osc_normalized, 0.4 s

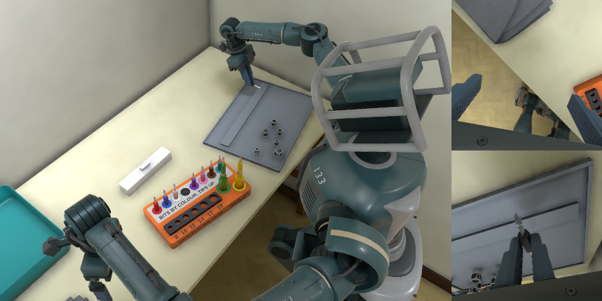R 423 -531 80, -40 10 -91, -26 -97 0, 13. L 490 352 251, 0 0 -100, 26 -97 0, 110. Base. Camera 161 638 1060, 19 -63 -76, -96 -29 1

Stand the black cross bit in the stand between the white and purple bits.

[0.270, 0.446, 0.266, -0.088, -0.322, -0.039, 0.99, 0.000, 0.000, 0.000, 0.000, 0.000, 0.000, -1.00, 0.000, 0.000, 0.000]
